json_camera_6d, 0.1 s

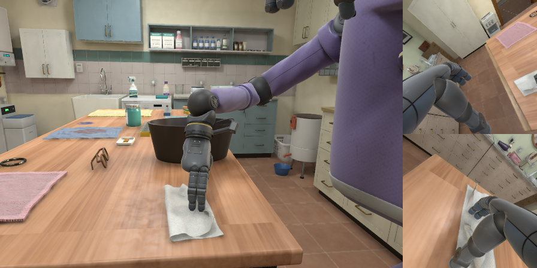R 0 128 562, -1 94 34, -17 34 -93, 83, tips 17 -11 104, 26 92 106, 7 92 106. L 128 -146 279, -1 97 23, 92 -8 39, 83, tips 17 11 104, 26 -92 107, 7 -92 107. Camera 274, 2 -97 -23
{"right": {"position": [0.000, 0.128, 0.562], "rotation": [0.985, 0.070, -0.159, -0.174, 0.337, -0.925], "gripper": 0.083, "thumb": [0.017, -0.011, 0.104], "index": [0.026, 0.092, 0.106], "middle": [0.007, 0.092, 0.106]}, "left": {"position": [0.128, -0.146, 0.279], "rotation": [-0.396, -0.216, 0.892, 0.918, -0.078, 0.389], "gripper": 0.083, "thumb": [0.017, 0.011, 0.104], "index": [0.026, -0.092, 0.107], "middle": [0.007, -0.092, 0.107]}}

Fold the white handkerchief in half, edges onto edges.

{"right": {"position": [0.000, 0.128, 0.565], "rotation": [0.985, 0.070, -0.159, -0.174, 0.340, -0.924], "gripper": 0.083, "thumb": [0.016, -0.011, 0.105], "index": [0.026, 0.090, 0.106], "middle": [0.007, 0.091, 0.107]}, "left": {"position": [0.128, -0.146, 0.279], "rotation": [-0.396, -0.217, 0.892, 0.918, -0.077, 0.389], "gripper": 0.083, "thumb": [0.017, 0.011, 0.104], "index": [0.026, -0.092, 0.107], "middle": [0.007, -0.092, 0.107]}}
